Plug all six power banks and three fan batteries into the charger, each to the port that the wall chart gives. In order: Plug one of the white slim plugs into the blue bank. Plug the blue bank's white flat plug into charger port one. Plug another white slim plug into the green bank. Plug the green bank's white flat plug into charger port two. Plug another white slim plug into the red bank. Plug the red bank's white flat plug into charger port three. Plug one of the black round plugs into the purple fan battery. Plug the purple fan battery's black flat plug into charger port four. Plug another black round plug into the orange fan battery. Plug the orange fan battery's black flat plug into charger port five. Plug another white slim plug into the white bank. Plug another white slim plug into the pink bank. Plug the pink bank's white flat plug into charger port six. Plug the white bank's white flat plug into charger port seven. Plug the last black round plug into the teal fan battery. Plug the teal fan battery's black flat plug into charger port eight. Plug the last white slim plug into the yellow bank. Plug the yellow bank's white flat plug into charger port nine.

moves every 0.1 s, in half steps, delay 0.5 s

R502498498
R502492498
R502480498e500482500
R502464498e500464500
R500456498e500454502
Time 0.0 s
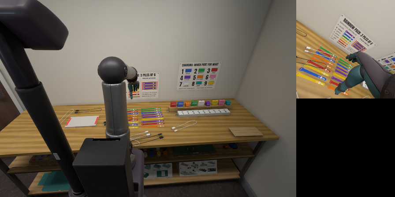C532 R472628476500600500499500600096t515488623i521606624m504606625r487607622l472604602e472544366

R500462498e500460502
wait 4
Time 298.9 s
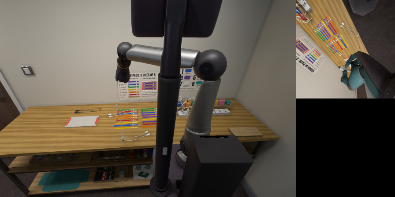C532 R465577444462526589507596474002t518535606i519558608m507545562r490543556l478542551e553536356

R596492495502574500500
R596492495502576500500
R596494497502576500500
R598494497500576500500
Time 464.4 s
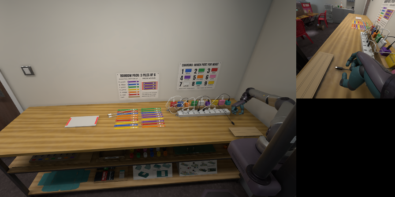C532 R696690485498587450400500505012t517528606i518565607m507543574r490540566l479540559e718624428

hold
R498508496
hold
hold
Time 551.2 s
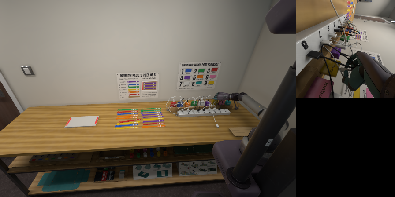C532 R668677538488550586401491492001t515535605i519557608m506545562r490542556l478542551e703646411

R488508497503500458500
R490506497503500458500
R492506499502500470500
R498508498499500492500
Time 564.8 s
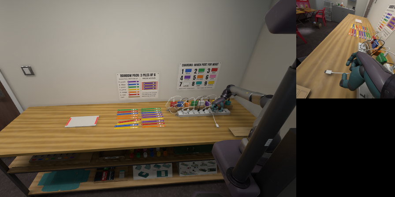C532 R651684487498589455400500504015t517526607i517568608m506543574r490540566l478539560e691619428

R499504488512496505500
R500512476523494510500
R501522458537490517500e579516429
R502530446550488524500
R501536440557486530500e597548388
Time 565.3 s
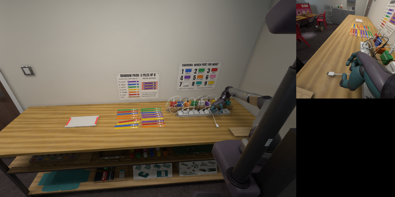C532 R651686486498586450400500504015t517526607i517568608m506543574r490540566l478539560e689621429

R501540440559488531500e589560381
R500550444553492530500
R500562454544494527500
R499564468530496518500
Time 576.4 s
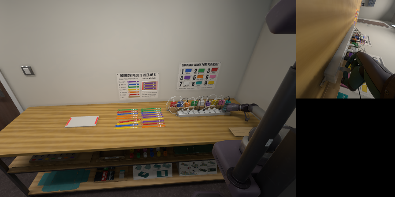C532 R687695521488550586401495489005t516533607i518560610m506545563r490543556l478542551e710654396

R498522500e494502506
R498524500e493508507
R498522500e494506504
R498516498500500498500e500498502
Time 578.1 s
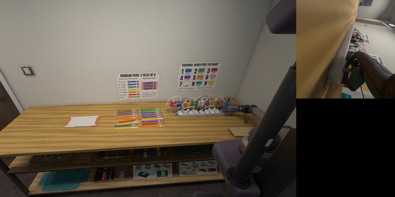C532 R687697521486550586401491489005t514533607i518560610m506545563r490543556l478542551e709654396

Rt501499500i499504499m500499503r500499502l500499501
Rt502501500i499501499m500499506r500500504l501498505
Rt503501500i500500499r500499504l501499503
Ri500499499m500500506l501499505
R498496496m500500505r500497504l500500503
R499490488m500499505r500498504
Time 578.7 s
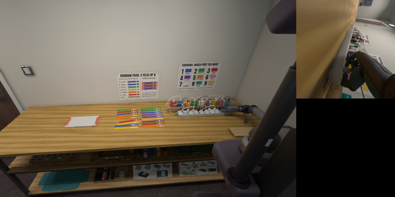C532 R687698521486550586401491489012t514528606i518565610m506545563r490543556l478542551e709654396

R502482478r500499505l500500502e508508475
R501470462496500498500r500500502e519498458
R498454444492500497500r500500502
R490432423483498493500l501499501
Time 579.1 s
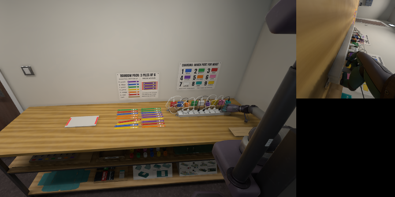C532 R687697521486550586401491489011t517529606i517565608m506544570r490542561l478540556e709654396

R484416403477498492500
R477408389469498490500
R470406382463498489500
R464406380459498489500
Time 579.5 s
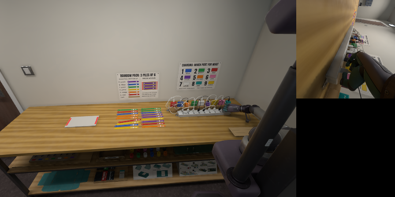C532 R687695517487551585401492489010t517529606i517565608m506543574r490540565l478540558e710655393

R463408383457498487500
R466420396461498489500
R471434416467498491500
R480458445478500496500
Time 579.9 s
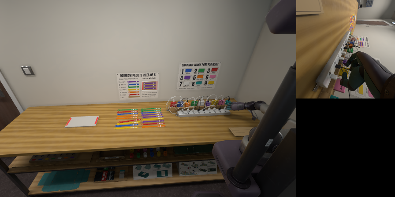C532 R685682502489561578401495490010t517529606i517565608m506543574r490540566l479539559e718644381

R488476471
hold
hold
hold
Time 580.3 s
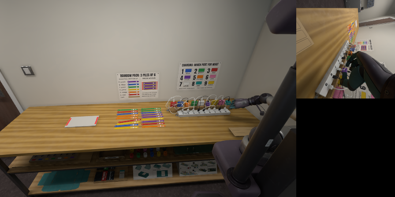C532 R680669484493577563401499490010t517529606i517565608m506543574r490540566l479539559e722622372

hold
R475492508504500500500t500501500i500499500
R447486518510500499500
R410476533518500501500
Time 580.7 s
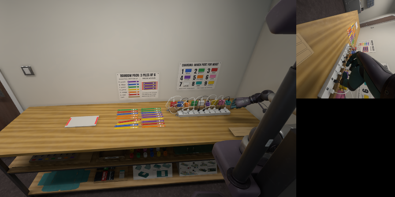C532 R678665479494582557401500490010t517529606i517565608m506543574r490540566l479539559e722614369

R385470543522502502500
R369464549526502502500
R362462551528502502500
R360464555528502502500
R360470559528502504500
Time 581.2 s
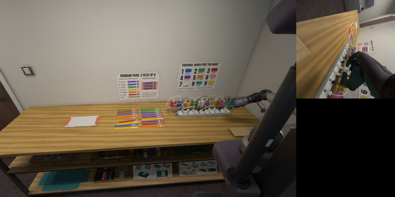C532 R674664481494580559401500490009t517530607i517565608m506543574r490540566l479539559e722613370

R365482571530502504500
R374496584530502504500
R388512599530500504500
R398528610530500504500
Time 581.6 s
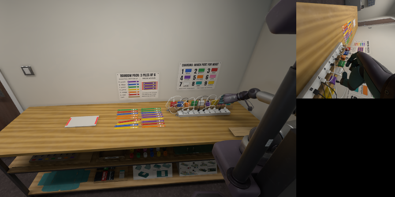C532 R654659490494572570400501491009t517530607i517565608m506543574r490540566l479539559e720611378

R411546613528500502500
R423562611526500502500
R441570591520500500500
R461572567514500501500
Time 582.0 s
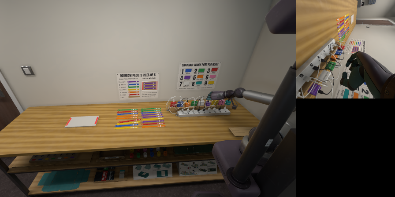C532 R633656502494560580400500492009t517530607i517565608m506543574r490540566l479539559e715606392

R479552540
R491530519
hold
hold
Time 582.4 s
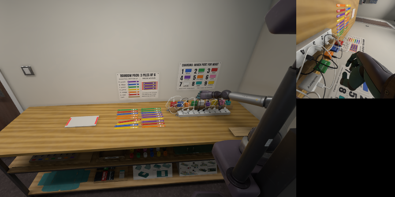C532 R619662520493548588400500492009t517530607i517565608m506543574r490540566l479539559e706614411

hold
hold
hold
hold
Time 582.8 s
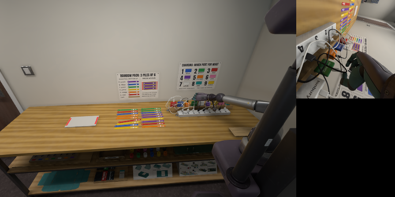C532 R616670527493544590400500492009t517530607i517565608m506543574r490540566l479539559e701626418

R502498498
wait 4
R498504500500500494500
R496508504501500490500
R495512508503500482500
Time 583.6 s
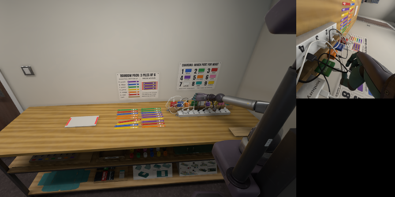C532 R616670528493544590400500492009t517530607i517565608m506543574r490540566l479539559e701627418

R495516510502500476500
R495516514502500474500
R495516518502500476500
R496510522
R496508524
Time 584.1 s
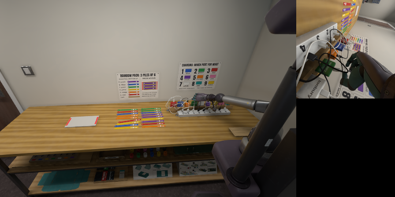C532 R616671528494544590400502492009t517530607i517565608m506543574r490540566l479539559e700625418

R500504522
R499502518500500498500
hold
hold
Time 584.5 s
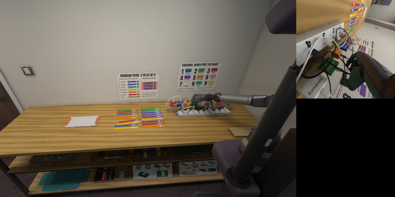C532 R615674530499543590401515492009t517530607i517565608m506543574r490540566l479539559e695614423

hold
hold
hold
R500500498
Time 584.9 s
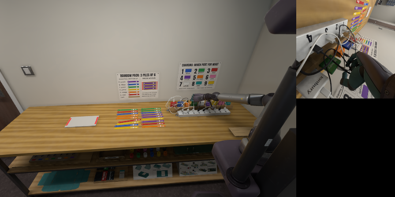C532 R615675534501543590402519492009t517530606i517565608m506543574r490540566l479539559e692615426

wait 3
R499498492
R499498486
R500496478
R502496472
R501496466
R501496466500500498500
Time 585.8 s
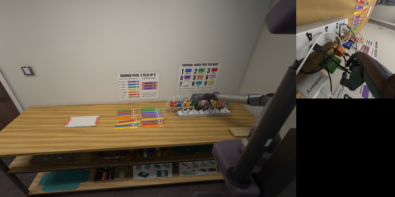C532 R615675535501543590402519492009t517530606i517565608m506543574r490540566l479539559e692615426

R499492468501500490500
R498488474502500480500
R497484482501500468500
R497480490503500462500
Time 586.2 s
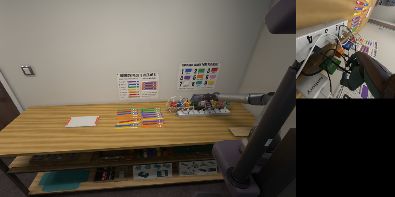C532 R615675532501543590402519492009t517530606i517565608m506543574r490540566l479539559e692612425

R498478498503502460500
R498478506505502461500
R499486514504502472500
R500496522503502482500
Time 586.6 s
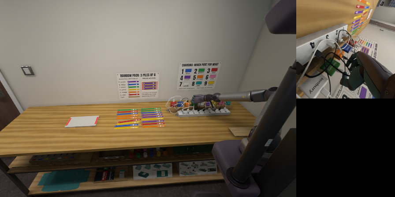C532 R615674528503543590403523492009t517530606i517565608m506543574r490540566l479539559e689601425

R502506526
R500510528
R498510528500500502500
R496510526498498506500
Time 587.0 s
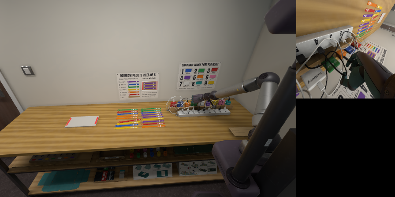C532 R614672527511540591410543492009t517530606i517565608m506543574r490540566l479539559e669579427

R500510520499500518500
R503508512498500530500
R504506504497500538500
R508502501497500542500
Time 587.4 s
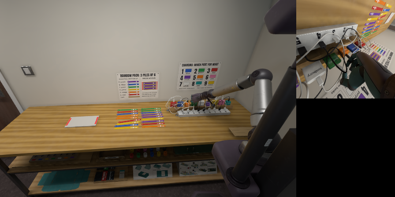C532 R615672531515538591414550494009t517530606i517565608m506543574r490540566l479539559e662577429

R508500501499500538500
R508498501501500532500
hold
hold
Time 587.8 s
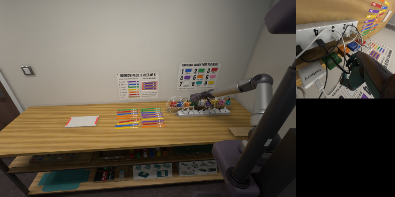C532 R614675535512540591410543493009t517530606i517565608m506543574r490540566l479539559e670587431

R500498498500500504500
Rt501500500
hold
hold
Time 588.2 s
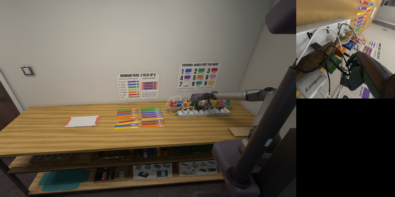C532 R614675535503543590403524492009t517530606i517564608m506543574r490540566l479539559e688608428

Rt500499500
hold
hold
hold
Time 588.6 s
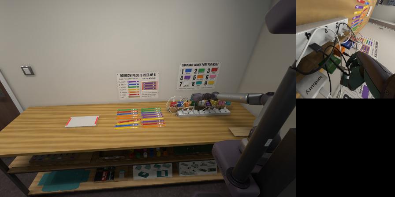C532 R614675535501543590402519492009t517530606i517565608m506543574r490540566l479539559e691614427

hold
Rt500505500i501495500
hold
Ri501494500
Ri501494500
Rt500501500i501495500
Ri500500499
Rt501505497i501493496m500500499r500501499l500500499
Rt501513493i502486491m500500497r500500497l500500497
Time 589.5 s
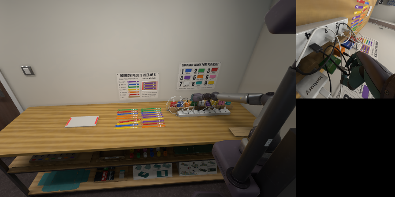C532 R614675535501543590402519492004t518533606i518561608m506543574r490540566l479539559e691614427

hold
Rt501513492i502485491m500500497r500500497l501500497
R502500498t502514492m500500497r500500497l501501498
Rt502515491i502484490m500500497r500500497l501501498
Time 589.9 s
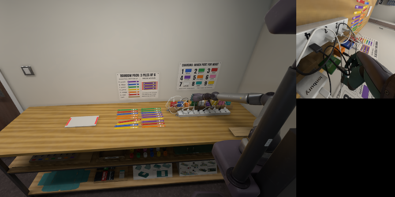C532 R614675535501543590402519492001t517534607i519557609m506543574r490540566l479539559e691614427

Rt502516491m500500497r500500497l500500498
Ri503483489m500500497l500500498
Rm500500497r500501497l500500498
Rm500500497l500501498
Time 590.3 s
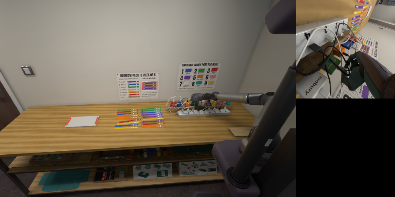C532 R614675535501543590402519492001t517534607i520557609m506543571r490540563l479539556e691614427

R502500498500500502500t503518489i504482487m500501498
R506498498500500504500t503519488i505481486m500501498r500501499l500501499
R512498499500500506500t503520488l500501499
R514500499499500508500i505480486m500501499r499501499
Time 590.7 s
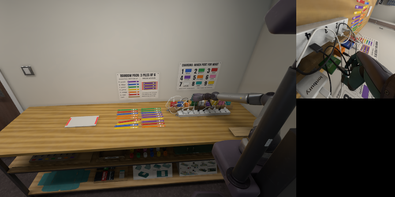C532 R614675535501543590402519492000t517534607i518556609m507543567r490540560l479540554e691614427

R514502499501500508500t503520487r499501499
R512508497
R508512497
R504516498
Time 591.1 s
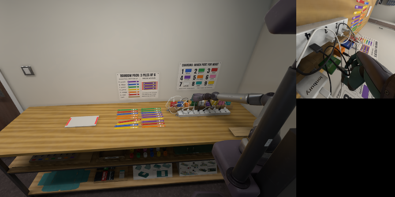C532 R615675535501543590402518492001t517534607i518556609m507544564r490541557l478541552e691615426

R504520498
R504522498
R506526498
R506526498
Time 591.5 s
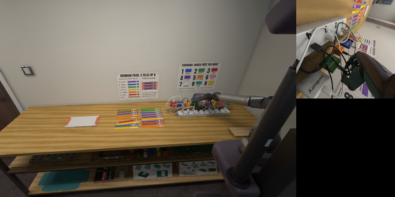C532 R616675535499543590401514492001t517535607i518556609m507545563r490542556l478542551e694620425

hold
R504512498
R504506500
R504504500
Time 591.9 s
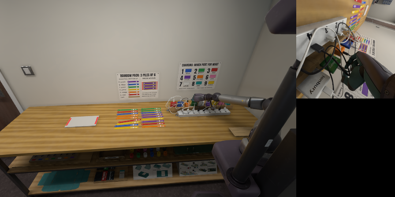C532 R616676535499542591401514492001t516535607i518556609m507545563r490542556l478542551e694622424

hold
hold
R504502498r500501499
R504498500t506516491i504484489m500499502r500500501l500499501
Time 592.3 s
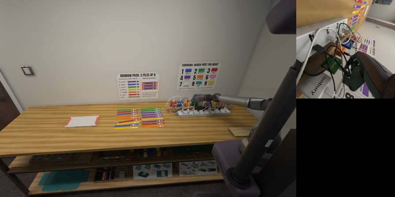C532 R616677535499543591401514492001t513535607i518556609m507545563r490542556l478542551e694623424

Rt505505497i501496495m500499506l501498503
Rt504497499i499506498m500497508r501497507l500499505
R504500498t503495500i499508498m500499506r500498508l501498507
Rt503495501i499507500
R500500496t502496501m500500502r500501503
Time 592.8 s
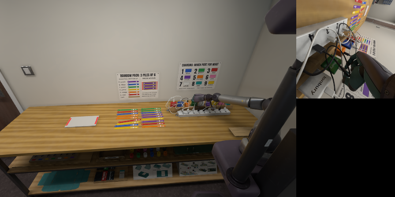C532 R616676535499543590401514492001t513534607i518556610m507545563r490542556l478542551e694622424

R498502498500500502500i500501500m500501503r500500502l500500501
R498506500498500504500i500499500r500500501
R498506502499500508500
hold
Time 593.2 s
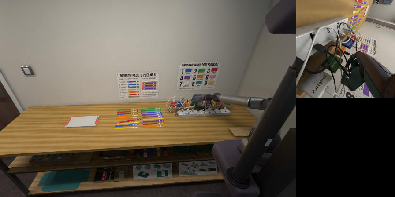C532 R617677535499543590401514492006t517531606i518563607m507543571r490540564l479539557e695622424

R500502500t499500500
Rt499501500
hold
hold
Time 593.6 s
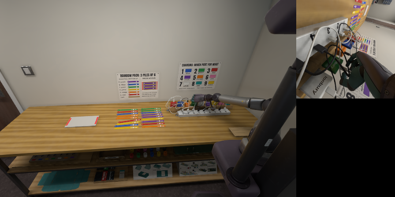C532 R617677535499544590401513492010t519529607i518564608m507544574r490540566l478539559e695623424

R500498498t500501499
hold
hold
Rt500501500
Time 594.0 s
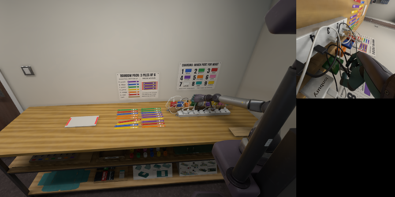C532 R617678535498544590401510492010t518529607i518564608m507544574r490540566l478539559e695627424

hold
Rt500505500i501495500
hold
Rt500504500i500495500
Rt500499500i500495500
Rt501503498i501494497r500500499
Rt502512493i503488492m500500497r500500497l501501498
Rt503520489i504482488
Rm500500497r500500497l501501497
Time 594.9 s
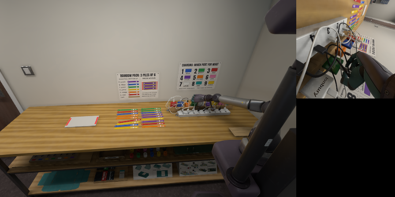C532 R617678535498544590401510492004t517533606i518560608m507544574r490540566l478539559e695627424

Rm500500497r500500497
Rm500500497r500500497l500500498
Rt503519488i504481487m500500497r500500497l500500498
hold
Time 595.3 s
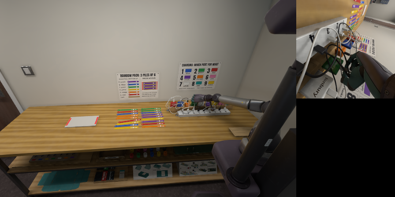C532 R616678535497544590401510492002t518534606i520558608m507544572r490540564l479539558e695627424

Rm500500497r500501497l500501498
hold
Rm500500497r500501498l500501498
hold
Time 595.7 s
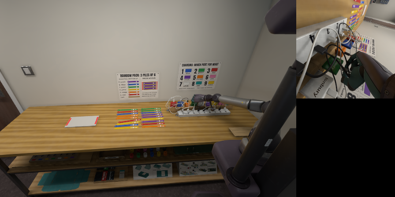C532 R616678535498544590401510492002t517534606i518558608m507544568r490540560l479540555e695627424

hold
R500496498m500501499r499501499l500501499
hold
R500494498
Rt503520488r500502499
hold
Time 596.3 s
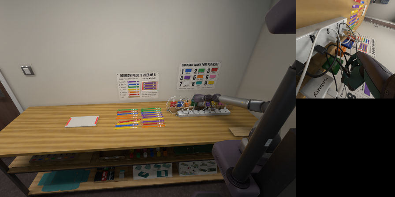C532 R617678535498544590401510492002t517534606i518558608m507545563r490542557l478542552e695627424

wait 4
R500496498
hold
hold
R500496498
hold
hold
hold
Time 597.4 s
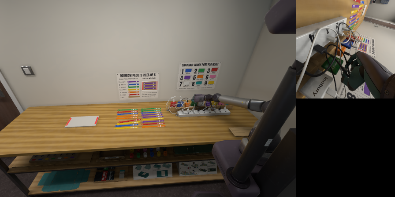C532 R617677535498544590401510492002t518534607i518558609m507545563r490543556l478542551e695627424

R498498498502500494500
R498498498501500488500
R496498496501500484500
R496498496501500482500
R494498496503500482500
R496498498503500482500
hold
